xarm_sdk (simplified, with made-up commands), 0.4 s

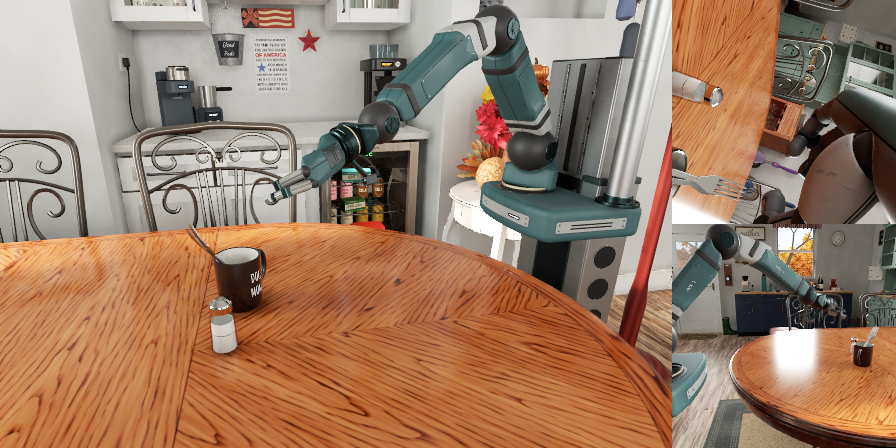R 724 290 211, 85 -22 -48, 28 96 6, 21, tips 17 22 106, 17 73 107, 7 43 74. Camera 747 982 395, -17 -93 -33, -98 19 -2
arm.set_servo_cartesian([723.9, 290.3, 210.7, 173.0, 61.1, 157.3])
arm.set_gripper_position(190)
arm.move_thumb(16.7, 21.6, 106.2)
arm.move_index(16.7, 72.6, 107.5)
arm.move_middle(6.6, 43.4, 74.1)

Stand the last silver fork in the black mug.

finish()
